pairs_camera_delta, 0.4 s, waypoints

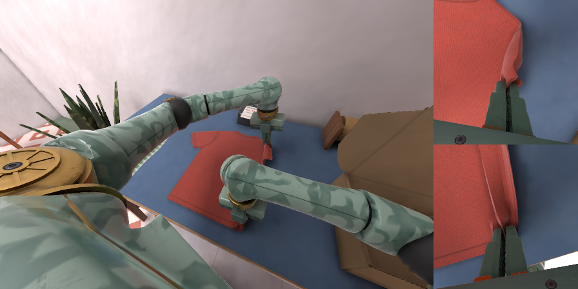R 78 216 431, 13 73 67, 91 19 -38, 4. L 201 -13 585, 20 73 65, 90 13 -42, 3. Base. Head 39 46. Camera 1298, 0 -70 -72

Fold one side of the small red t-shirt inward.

R: position x=-11 y=-5 z=+2 rotation rx=-1.3 ry=+2.3 rz=-2.3 grip=-3 | L: position x=-34 y=-10 z=+10 rotation rx=-2.3 ry=+3.3 rz=-3.2 grip=-1 | base forward=+0 left=+0 turn_left=+0.0
